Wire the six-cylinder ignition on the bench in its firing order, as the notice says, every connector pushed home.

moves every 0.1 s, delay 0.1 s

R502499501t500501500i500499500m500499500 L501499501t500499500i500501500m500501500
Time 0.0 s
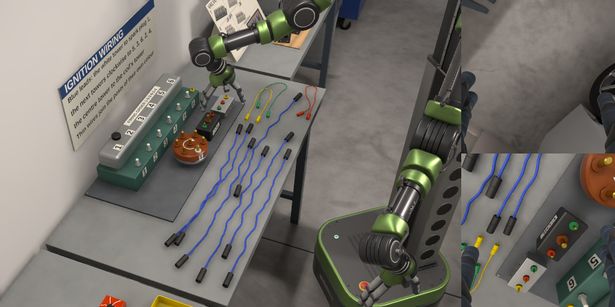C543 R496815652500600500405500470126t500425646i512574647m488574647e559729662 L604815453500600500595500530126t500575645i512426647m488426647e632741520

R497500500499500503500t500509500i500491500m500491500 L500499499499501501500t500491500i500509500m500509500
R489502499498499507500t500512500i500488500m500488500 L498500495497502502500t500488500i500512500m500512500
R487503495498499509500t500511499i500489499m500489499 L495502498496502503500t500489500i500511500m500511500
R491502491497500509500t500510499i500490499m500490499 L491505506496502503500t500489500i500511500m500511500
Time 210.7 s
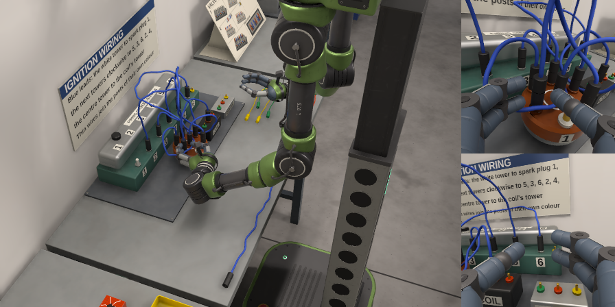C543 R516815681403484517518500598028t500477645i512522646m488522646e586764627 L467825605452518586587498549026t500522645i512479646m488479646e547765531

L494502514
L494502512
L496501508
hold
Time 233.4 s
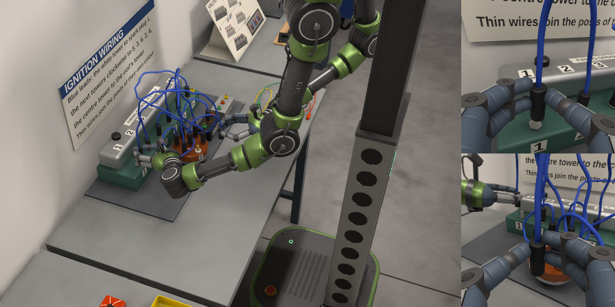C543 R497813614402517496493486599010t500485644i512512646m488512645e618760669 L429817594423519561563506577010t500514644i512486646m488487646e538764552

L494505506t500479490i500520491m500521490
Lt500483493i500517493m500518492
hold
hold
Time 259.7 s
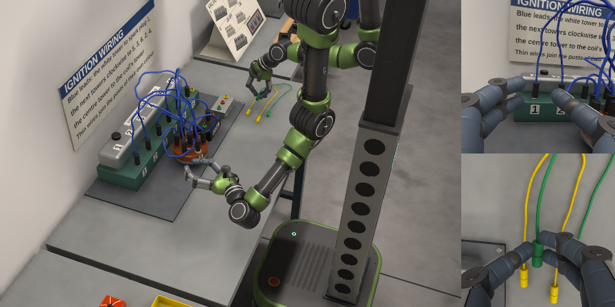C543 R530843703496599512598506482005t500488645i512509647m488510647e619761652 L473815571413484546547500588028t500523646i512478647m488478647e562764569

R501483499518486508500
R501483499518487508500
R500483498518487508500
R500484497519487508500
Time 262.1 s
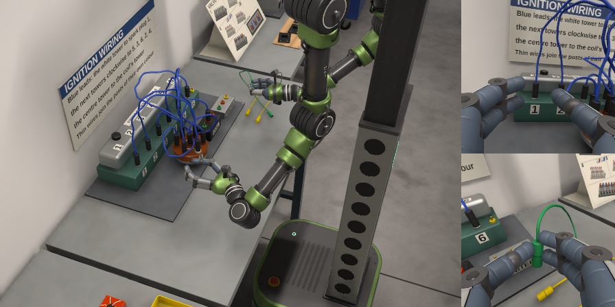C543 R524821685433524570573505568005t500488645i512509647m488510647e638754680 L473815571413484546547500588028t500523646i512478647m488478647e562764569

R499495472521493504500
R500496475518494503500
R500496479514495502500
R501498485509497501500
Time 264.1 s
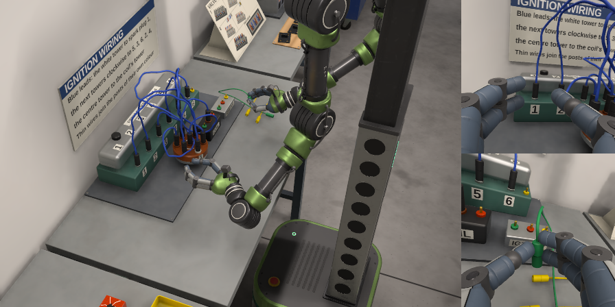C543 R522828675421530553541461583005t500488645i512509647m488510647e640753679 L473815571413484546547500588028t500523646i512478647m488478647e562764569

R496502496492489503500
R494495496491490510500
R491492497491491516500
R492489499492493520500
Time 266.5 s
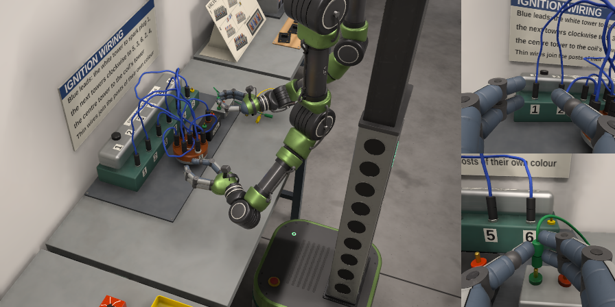C543 R494835683405502532532488594005t500488645i512509647m488510647e604765663 L473815571413484546547500588028t500523646i512478647m488478647e562764569

hold
hold
R501502499501500501500
R502505498502500501500
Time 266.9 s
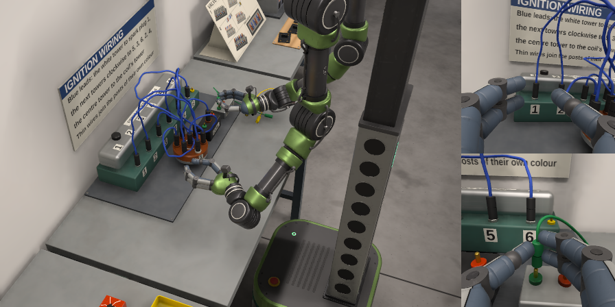C543 R494835683405502532532488594005t500488645i512509647m488510647e604765663 L473815571413484546547500588028t500523646i512478647m488478647e562764569

R502507498
R502507499
R501507499
R501507500
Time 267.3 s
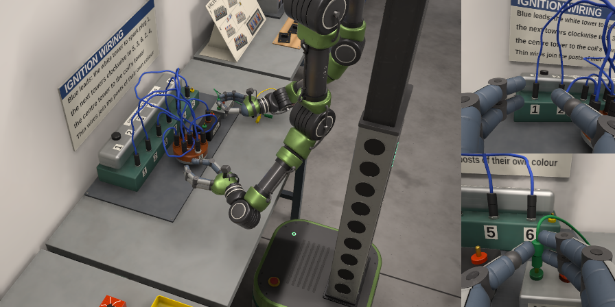C543 R494837683405501532532487594005t500488645i512509647m488510647e601765664 L473815571413484546547500588028t500523646i512478647m488478647e562764569

R501505500
hold
hold
R501502500
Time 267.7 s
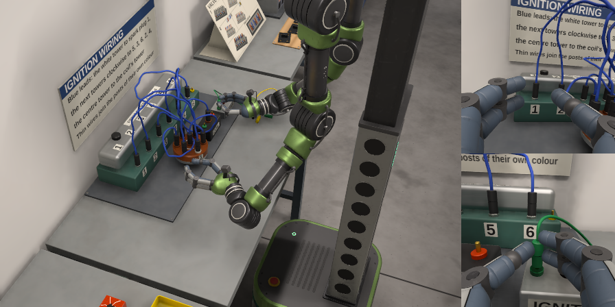C543 R494838682405501532532486594005t500488645i512509647m488510647e600765665 L473815571413484546547500588028t500523646i512478647m488478647e562764569

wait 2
R501504500t500516493i500487494m500486494
R502507500t500525486i500479489m500478489
R502510500t500529483i500476487m500475487
R502512500m500475486
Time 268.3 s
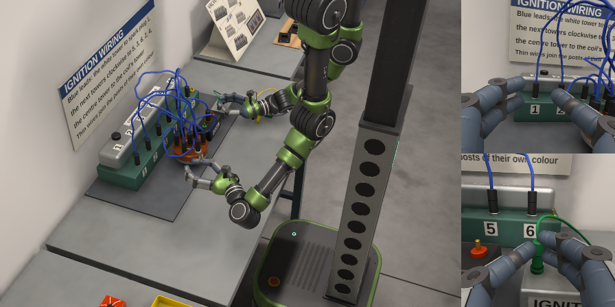C543 R494839682405500532532486594002t500490644i512509647m488510647e599765665 L473815571413484546547500588028t500523646i512478647m488478647e562764569

R502512501i500476487
R503513501t500526484
R503513501499501498500
hold
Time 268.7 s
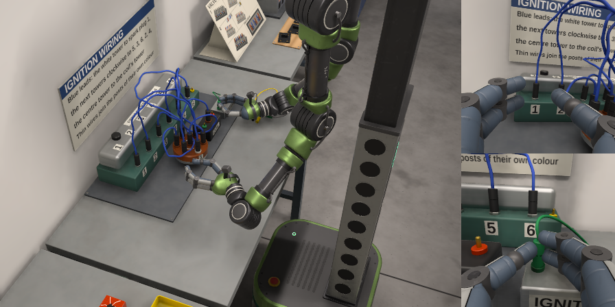C543 R494839682405498532532486594002t500491644i512509647m488510647e595765666 L474814570413484546547500588028t500523646i512478647m488478647e562764569

R502510501
R502507501
R502503501
R502500501
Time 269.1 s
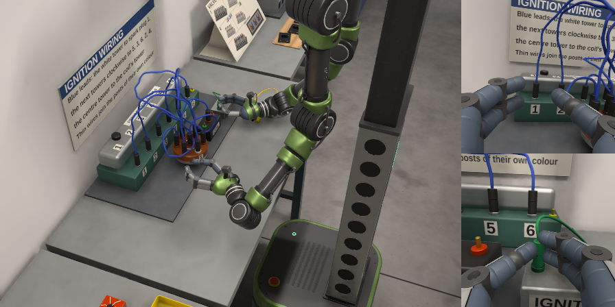C543 R494839682405499532532486594002t500491643i512509647m488510647e595765666 L473815570413484546547500588028t500523646i512478647m488478647e562764569

hold
hold
hold
R502501501
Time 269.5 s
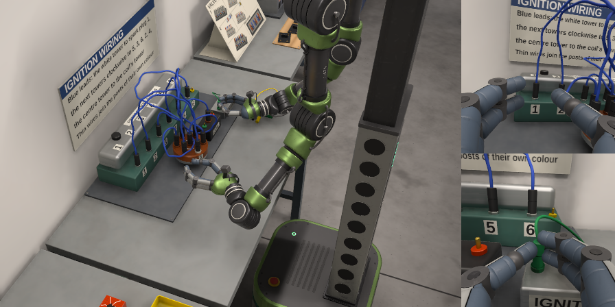C543 R494839682405501532532486594001t500491643i512508647m488510647e598765665 L473815571413484546547500588028t500523646i512478647m488478647e562765569

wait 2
Rt500523487i500479489m500477488
R501501500t500511495i500491495m500489494
Rt500496500i500505499m500503498
R501502499t500491502i500510500m500508500
Rt500490502i500510500m500508500
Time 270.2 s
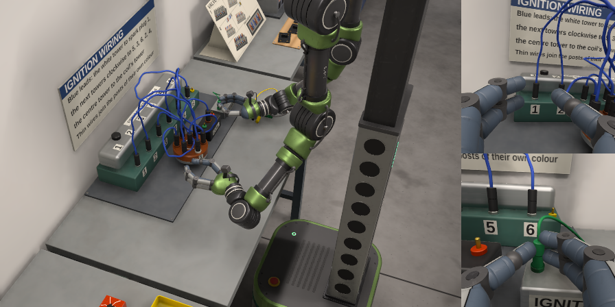C543 R494839682405501532532486594006t500488644i512511646m488512646e598765665 L473815571413484546547500588028t500523646i512478647m488478647e562764569

Rt500492502i500509500
Rt500497501i500503500m500502500
R501498499i500500501
R504495498t500501500
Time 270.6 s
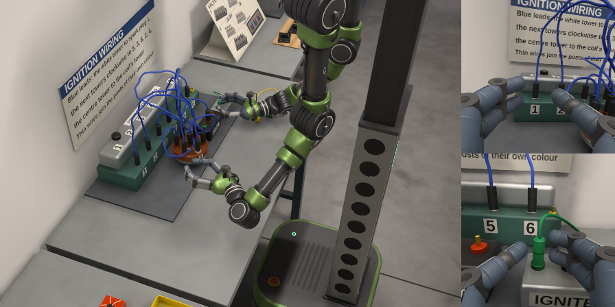C543 R494840682405501533532487594022t500480646i512520646m488518647e598765665 L473815571413484546547500588028t500523646i512478647m488478647e562764569

R509491497i500498500
R517487495
R524484493
R534485489
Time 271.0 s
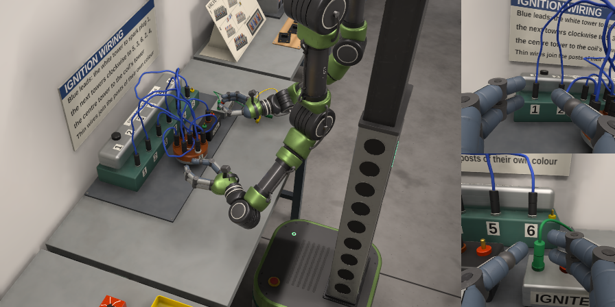C543 R497837681405501533532487594021t500481646i512518647m488518647e603765664 L473815571413484546547500588028t500523646i512478647m488478647e562764569

R541487486
R544487485500500502500
R542484487501500504500
R529475493503499508500
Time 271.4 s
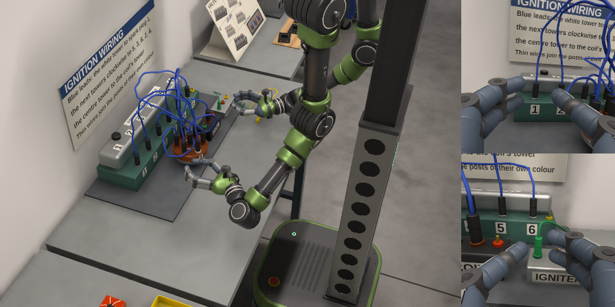C543 R509832677405501532532487594021t500481646i512518647m488518647e617762659 L473815571413484546547500588028t500523646i512478647m488478647e562764569

R514467499504499513500
R503467503505499513500
R499473503504499511500
R499483502
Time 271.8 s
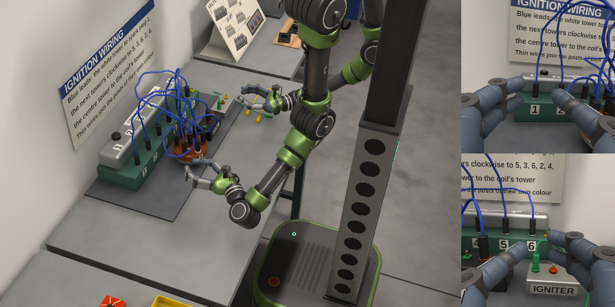C543 R514823676406488531533487594021t500481646i512518647m488518647e624760655 L473815571413484546547500588028t500523646i512478647m488478647e562764569

R500492501501500504500
hold
hold
hold
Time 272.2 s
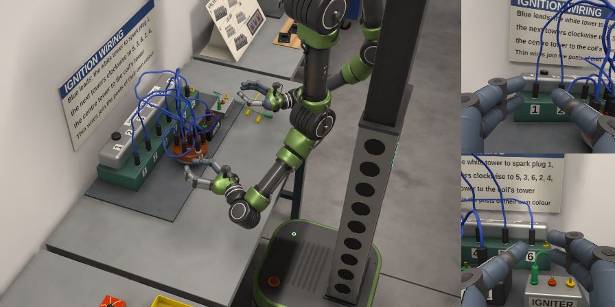C543 R514820676406484531533487593021t500481646i512518647m488518647e624760655 L473815571413484546547500588028t500523646i512478647m488478647e562764569

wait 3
R500500500
hold
hold
R500501500499499498500
R500502500497499495500
R501503501494499489500
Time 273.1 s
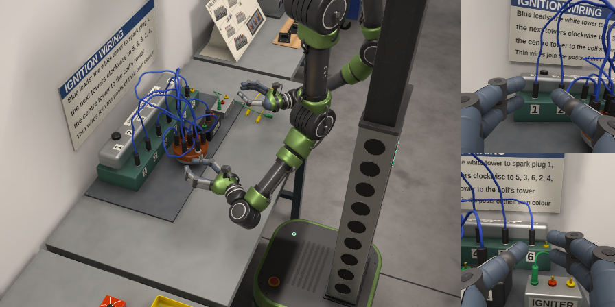C543 R514820676406484531533487593021t500481646i512518647m488518647e623760655 L473815571413484546547500588028t500523646i512478647m488478647e562764569

R502503502492500485500
R504504503491501481500
R506505504490502479500
R507506504490502478500
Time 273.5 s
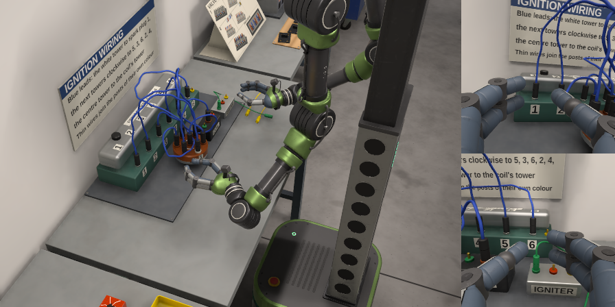C543 R514821677405500531531490595021t500481646i512518647m488518647e628758652 L473815571413484546547500588028t500523646i512478647m488478647e562764569

R507506504490502478500
R506506504490502477500
R507506503489502477500
R506506503489502477500
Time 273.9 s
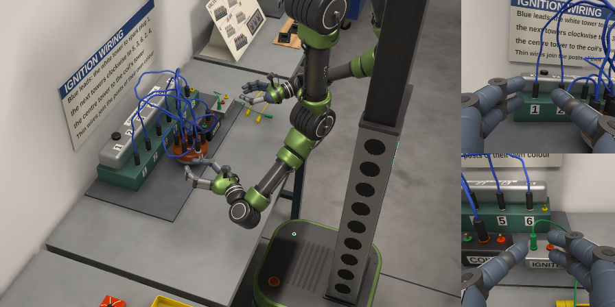C543 R516824678409527531530493595021t500481646i512518647m488518647e634755648 L473815571413484546547500588028t500523646i512478647m488478647e562764569

R507505502490503477500
R506503502490503477500
R507501503490503477500
R508500503490503477500
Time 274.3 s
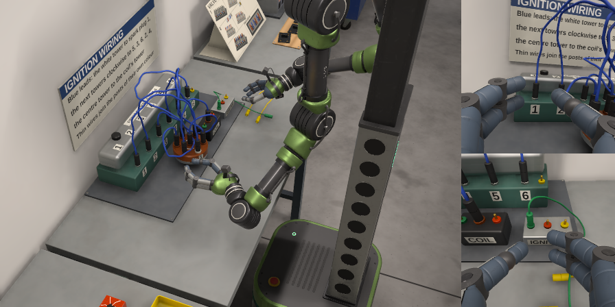C543 R518826678419552528531496595021t500481646i512518647m488518647e636754647 L473815571413484546547500588028t500523646i512478647m488478647e562764569

R509500504490503477500
R511499504490503477500
R513499505491504476500
R515500505491504476500
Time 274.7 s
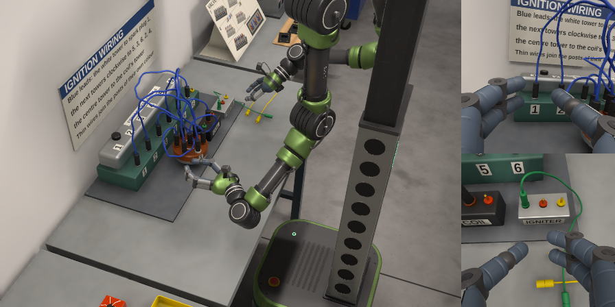C543 R521827679436573523533498595021t500481646i512518647m488518647e634755647 L473815571413484546547500588028t500523646i512478647m488478647e562764569

R517502506491505476500
R518504506491505477500
R519507506491505477500
R520510506491505477500
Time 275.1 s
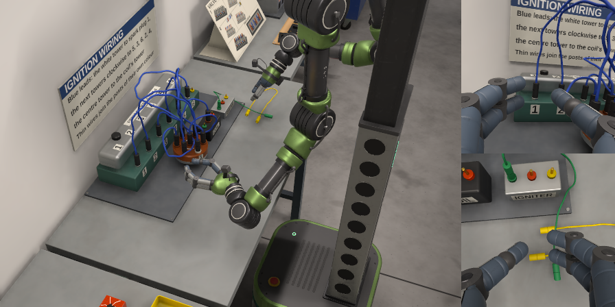C543 R527828681458589517537499593021t500481646i512518647m488518647e630757648 L473815571413484546547500588028t500523646i512478647m488478647e562764569

R520513506491505477500
R520515506491504477500
R520515506492504478500
R517512506494503482500
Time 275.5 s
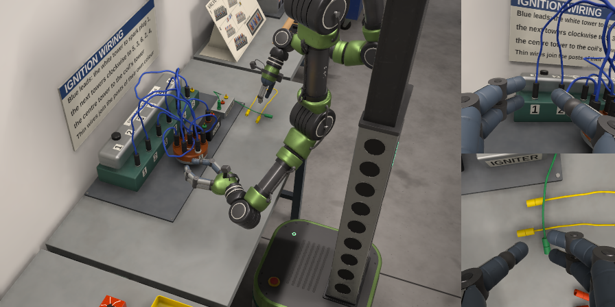C543 R534832682483598510541498591021t500481646i512518647m488518647e623760650 L473815571413484546547500588028t500523646i512478647m488478647e562764569

R513509504496503487500
R508505503497502492500
hold
hold
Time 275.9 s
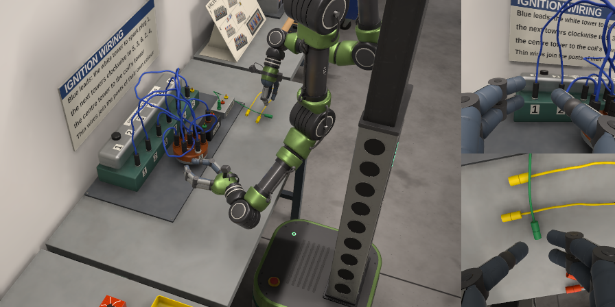C543 R538835684500600504544496590021t500481646i512518647m488518647e618761652 L473815571413484546547500588028t500523646i512478647m488478647e562764569

hold
hold
R500502500 L501502500
R500508500e500508500 L501508500e500508500
R500515499e501515500 L500515500e500516500
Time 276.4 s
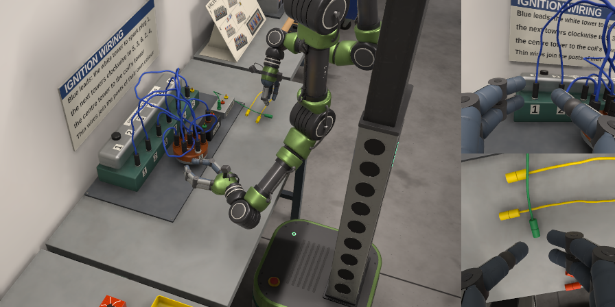C543 R539836684501600503544497590021t500481646i512518647m488518647e617762653 L473815571413484546547500588028t500523646i512478647m488478647e562764569

R501519499e501521500 L500519500e501521501
R501516500e501518500 L500516500e501518501
hold
hold
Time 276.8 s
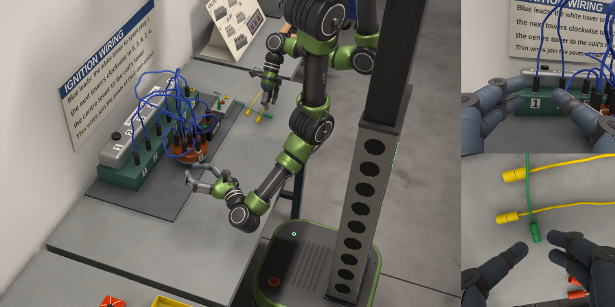C543 R539841684501600503544497590021t500481646i512518647m488518647e617767653 L473820571413484546547500588028t500523646i512478647m488478647e562770569

hold
hold
R500504499500498500500
R498508499501496500500
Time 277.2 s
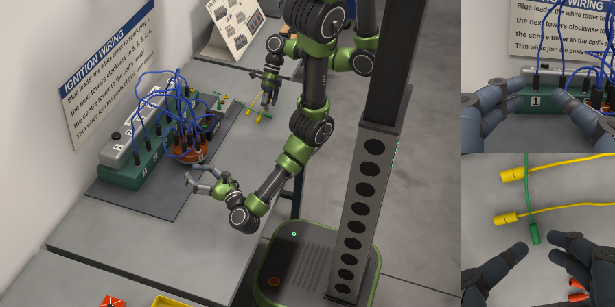C543 R539842684501600503544497590021t500481646i512518647m488518647e617768653 L473821571413484546547500588028t500523646i512478647m488478647e562771569

R497514499501492500500
R496518499501490500500
R497521499500491500500
R498521500
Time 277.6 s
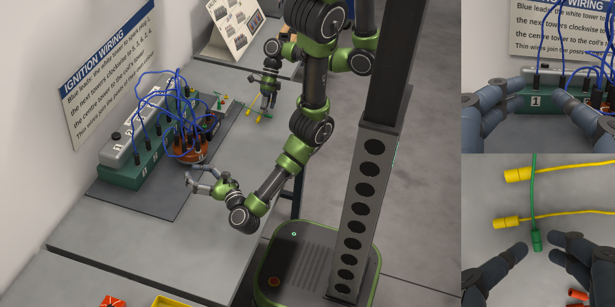C543 R538846684501600504536496593021t500481646i512518647m488518647e615769654 L473821571413484546547500588028t500523646i512478647m488478647e562771569

R499519500500497500500
R500515500
R501510500
hold
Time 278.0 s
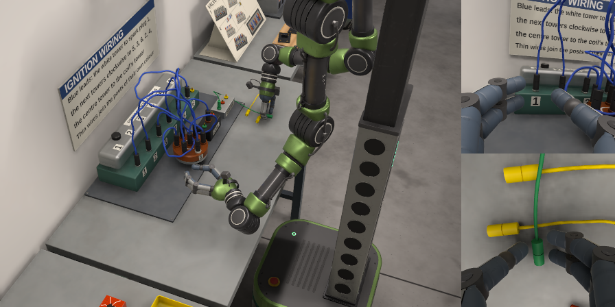C543 R537852684501600504533496594021t500481646i512518647m488518647e613769656 L473821571413484546547500588028t500523646i512478647m488478647e562771569

hold
L501500500
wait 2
Rt500505500i500495500m500495500
hold
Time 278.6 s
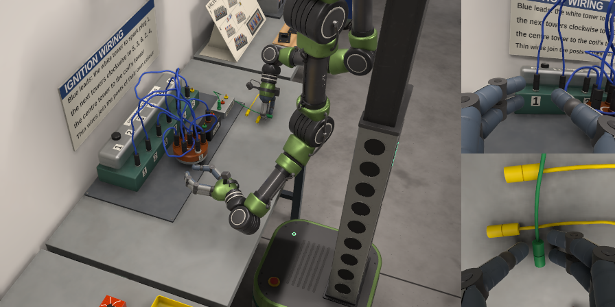C543 R537853683501600504533496594020t500481645i512518647m488518647e613769656 L473821571413484546547500588028t500523646i512478647m488478647e562771569

Ri500495500m500495500
Rt500504500i500495500m500495500
Rt500504500i500495500m500495500
Rt500504500i500495500m500499500
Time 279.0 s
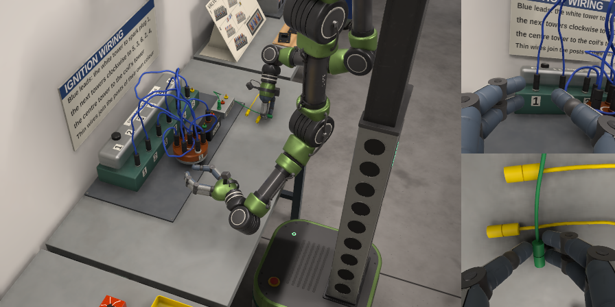C543 R537853683501600504533496594010t500486645i512512647m488513647e613769656 L473821571413484546547500588028t500523646i512478647m488478647e562771569

Rt500501500i500499499m500498499
Rt500503498i500497498m500496498
Rt500506497i500495497m500493497
Rt500509496i500493497m500492497
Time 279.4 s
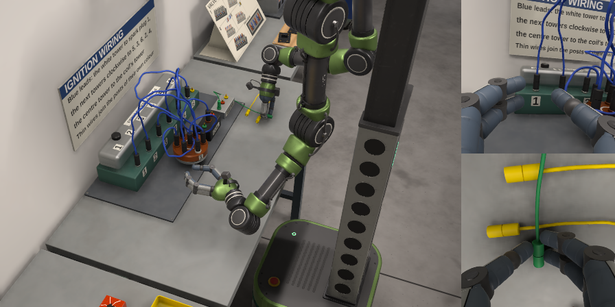C543 R537853683501600504533496594008t500486645i512511647m488512647e613769656 L473821571413484546547500588028t500523646i512478647m488478647e562771569

Rt500508497
hold
R501499500
R500495500
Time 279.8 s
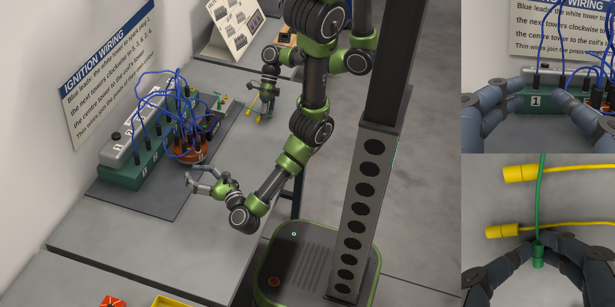C543 R537853684501600504533496594006t500487644i512510646m488511646e613769656 L473821571413484546547500588028t500523646i512478647m488478647e562771569

R500489501
R499485501t500506498i500495498m500494498
R499483501t500505499i500496499m500495499
R499484500
